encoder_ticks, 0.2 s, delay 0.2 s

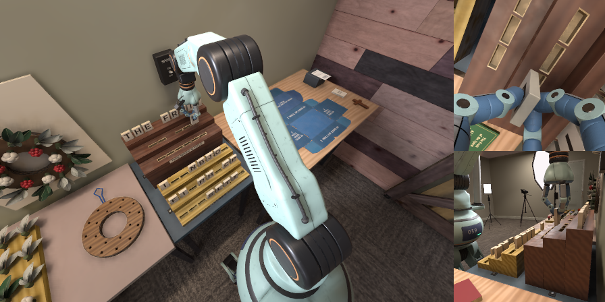R joints 10 42 68 2 63 -10, 604 -102 236, 0 1 -100, 100 0 0, 5, tips 0 -14 145, 5 7 143, -5 7 143. Torso joints 287. Base. Camera 29 163 790, 46 -37 -80, -63 -78 0
2157,2527,2818,2068,2765,1931,5,0,-14,145,5,7,143,-5,7,143,287,0,0,2048

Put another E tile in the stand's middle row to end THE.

2162,2562,2767,2067,2777,1928,21,0,12,128,-18,-11,121,18,-11,121,287,0,0,2048
